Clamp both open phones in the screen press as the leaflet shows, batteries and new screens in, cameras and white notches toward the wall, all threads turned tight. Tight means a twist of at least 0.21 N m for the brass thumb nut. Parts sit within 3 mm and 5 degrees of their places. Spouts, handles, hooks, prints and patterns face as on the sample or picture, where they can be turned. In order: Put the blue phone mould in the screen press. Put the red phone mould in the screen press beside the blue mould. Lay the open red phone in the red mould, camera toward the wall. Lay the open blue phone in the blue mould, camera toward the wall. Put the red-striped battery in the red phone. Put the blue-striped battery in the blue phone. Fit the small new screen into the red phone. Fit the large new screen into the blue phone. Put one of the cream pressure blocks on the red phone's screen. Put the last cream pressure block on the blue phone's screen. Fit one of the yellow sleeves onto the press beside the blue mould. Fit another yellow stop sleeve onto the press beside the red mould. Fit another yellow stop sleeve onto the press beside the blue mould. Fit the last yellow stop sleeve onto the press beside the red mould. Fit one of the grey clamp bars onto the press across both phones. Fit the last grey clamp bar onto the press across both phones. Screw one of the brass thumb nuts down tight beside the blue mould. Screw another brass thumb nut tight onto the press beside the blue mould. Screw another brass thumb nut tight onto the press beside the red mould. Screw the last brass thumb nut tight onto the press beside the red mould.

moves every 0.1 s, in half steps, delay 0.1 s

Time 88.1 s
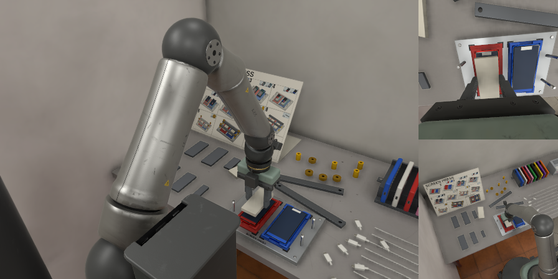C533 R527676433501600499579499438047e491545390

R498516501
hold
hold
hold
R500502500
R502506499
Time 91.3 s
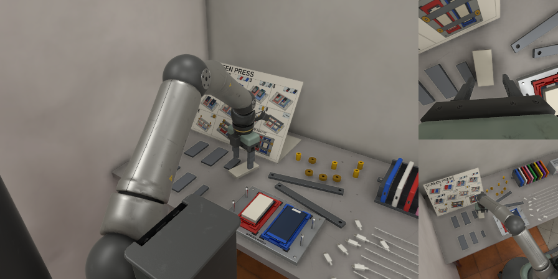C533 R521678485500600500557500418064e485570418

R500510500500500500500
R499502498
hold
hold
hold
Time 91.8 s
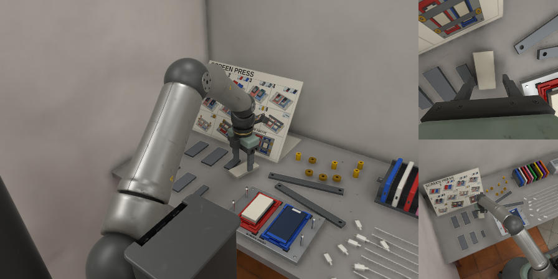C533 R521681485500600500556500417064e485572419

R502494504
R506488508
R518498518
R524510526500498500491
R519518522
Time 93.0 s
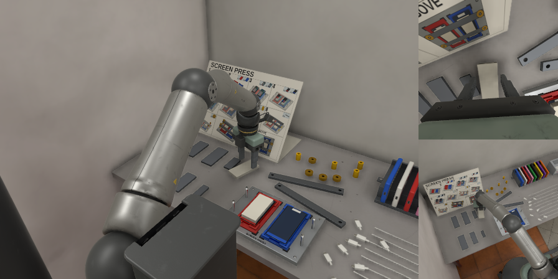C533 R525683490500600500557500418055e488579422

R500510500
R500520500
R500524500
R500520500
R500512500
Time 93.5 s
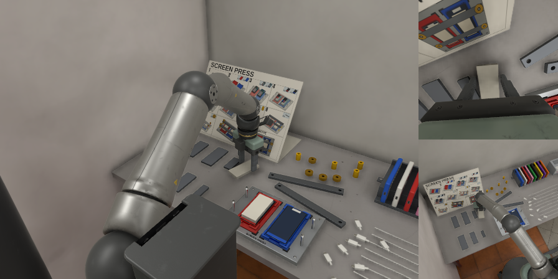C533 R525687490500600500557500418055e489580422

hold
hold
R500500500500500500488
hold
hold
hold
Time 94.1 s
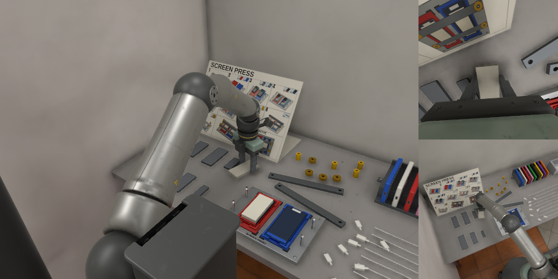C533 R525688490500600500557500418047e489581423

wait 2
R500484500
R501464497
R506438488
R512422474500496500500
R527434445500492500500e515434453
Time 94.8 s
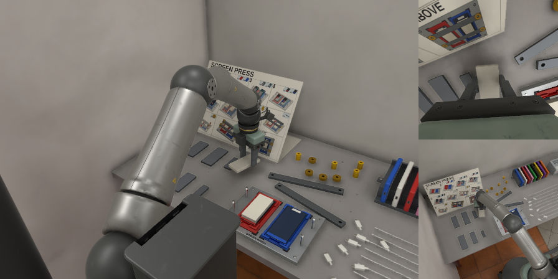C533 R526678489500600500557500418047e488576420

R539460419500490500500
R550490401499488503500
R551508393498486501500
R555516389500486500500
R555514389500484500500
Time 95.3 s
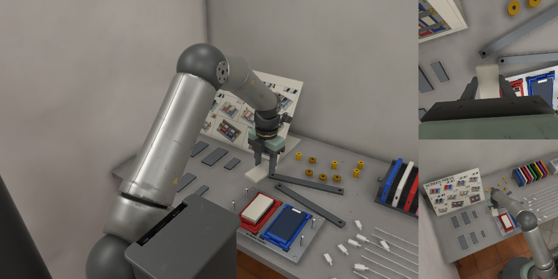C533 R540672461500600500568500426047e496559404

R555514389500484500500
R552516391498486501500
R547514395498488501500
R539514406499488498500
R509514422499492498500
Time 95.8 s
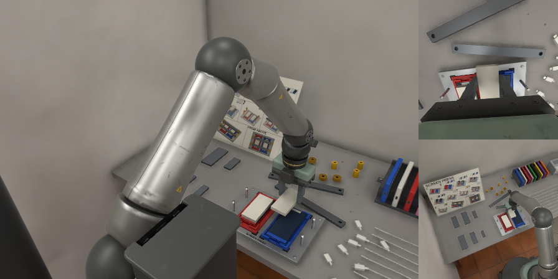C533 R553676434500600500576500435047e504554392

R481514438498496501500
R474510459
R477508476500500500500
R487504491
hold
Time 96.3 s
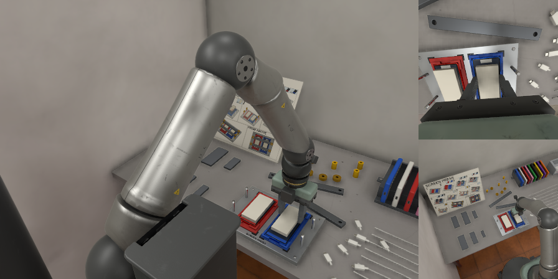C533 R549679421500600500578500438047e505550386

R500500500
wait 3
R500504500
R500506500
R500506500
R500506500
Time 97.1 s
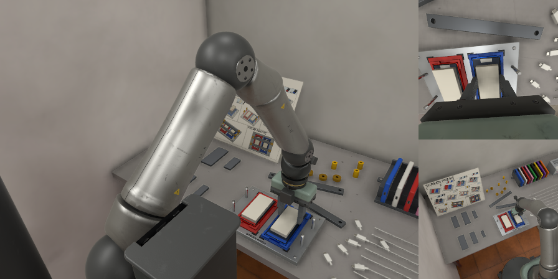C533 R549680421500600500578500438047e505550386

hold
hold
R500500500500500500510
R500500500500500500509
hold
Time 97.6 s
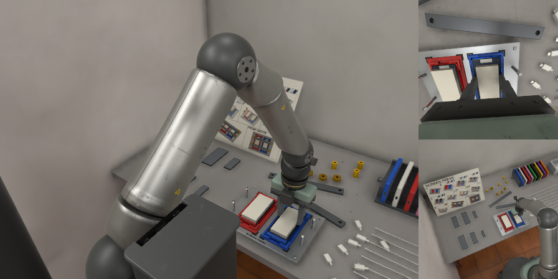C533 R549681421500600500578500438058e505551387

hold
R500498500
R501486502
R505474506
R518474523503496496500
R534482543506494495478
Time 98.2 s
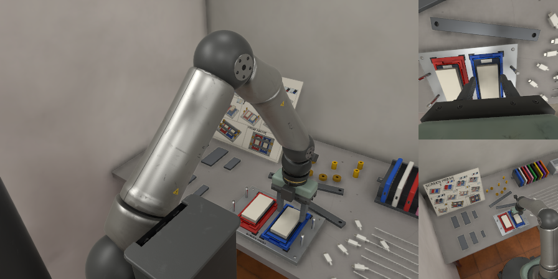C533 R550677422501600500578500438056e504549386

R554492565510492493500
R569498582514490491500
R576502592515488490500e542546518
R579502595515488490500e544552519
R579502595517490490500e542558522
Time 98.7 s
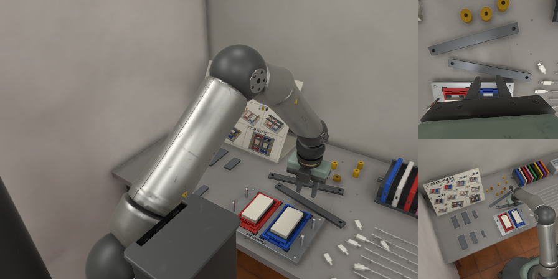C533 R566676443507599512584500446034e510557390

R577502596517488490500e540562523
R577502596517488490500e542570522
R577502596517490490500
R576502592516490492500
R571502588516490492500
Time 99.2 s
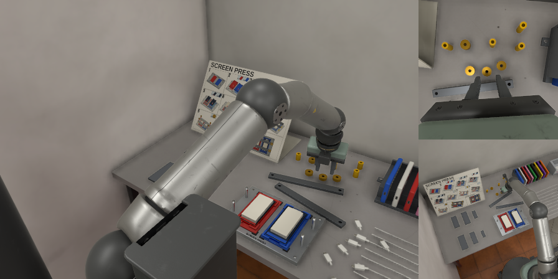C533 R588676470514595527589500455034e522576396

R558502570514492493500
R541502553511492495500
R526508532507496497500
R514516515
R505510506
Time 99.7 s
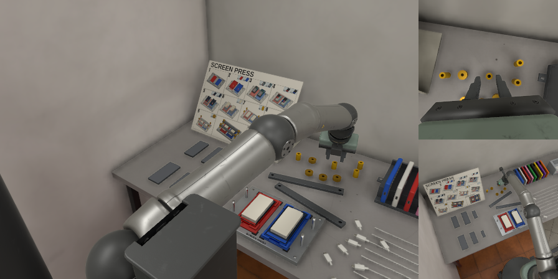C533 R600678484515592537592501460034e528599402

R501504502
hold
hold
hold
R503508501501498497500
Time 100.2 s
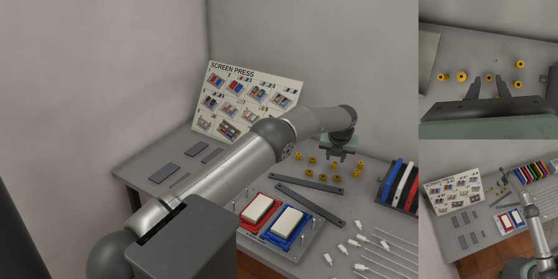C533 R600678485516592537592500460034e528601402

R504516505
R502522504500500500500
R501524502
R500520500
R500516500
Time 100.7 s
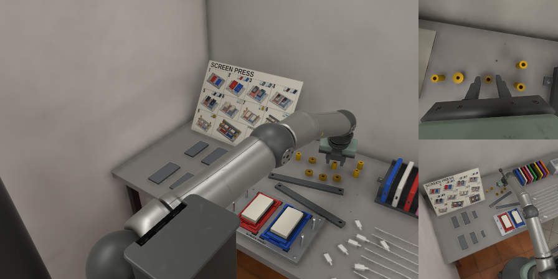C533 R601684485516591537592500461034e529604403

hold
R500502500
R500500500500500500479
hold
hold
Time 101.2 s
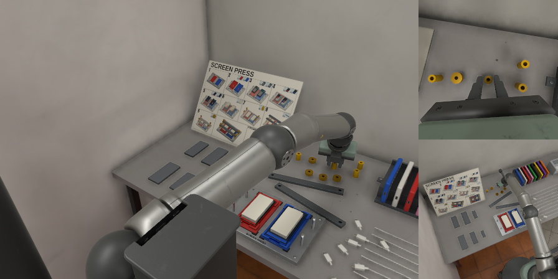C533 R600685485516591538592500461017e529606403

hold
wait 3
Re495500507
hold
Re487500515
R500498500
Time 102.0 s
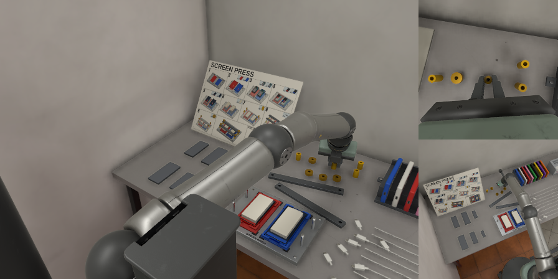C533 R600685485516591538592500461017e528606404

R498486501
R498470496
R491452482500496500500e489438492
R481448460500492500500
R467458432500486500500
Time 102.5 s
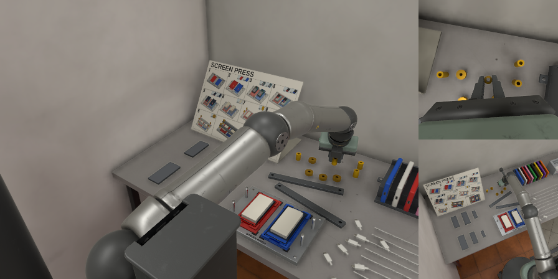C533 R599677483516591538593500463017e525598405

R451478408498482501500
R443486396498480501500
R440490394499478503500
R442490393499478503500
R443490392500478500500
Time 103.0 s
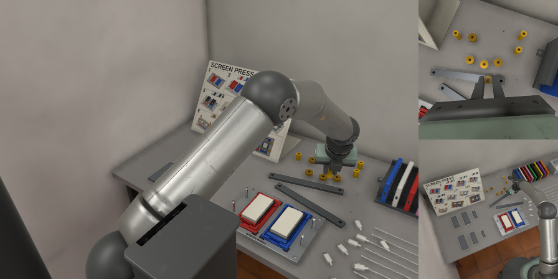C533 R584671453508591540598499482017e523564382

R442490393500478500500
R442490393499478503500
R445492395499478503500
R449492403499480503500
R457494421499484503500e482470449
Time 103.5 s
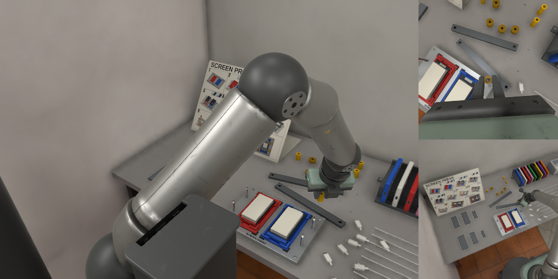C533 R570668427501591541600499500017e521552363

R469498440500488500500
R483506464500492500500
R492512484
R496512495
hold
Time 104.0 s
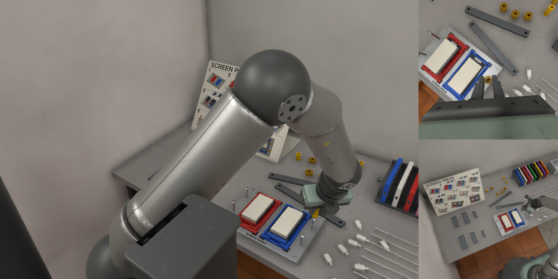C533 R563669416497591541600499508017e518547354

hold
hold
R503502501
R503504501
R500506500
R500508500
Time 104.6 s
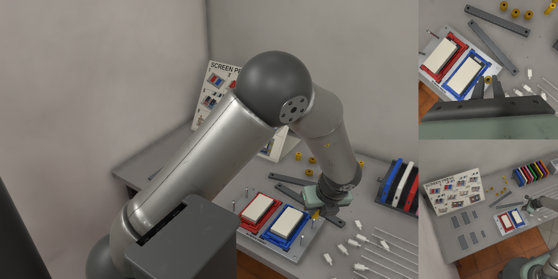C533 R564670416497591541600499508017e519548354

R500510500
R500510500
R500510500498500501500
R500512500
R500512500
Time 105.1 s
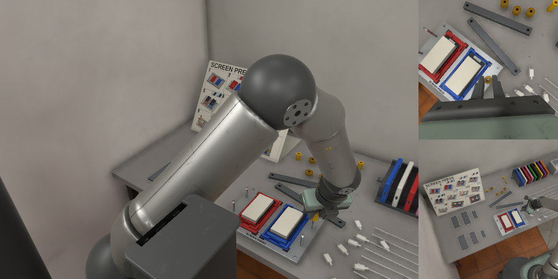C533 R564672415497591541600500508017e521549354

R502512499
R500510500
R500510500
R500512500
R500512500
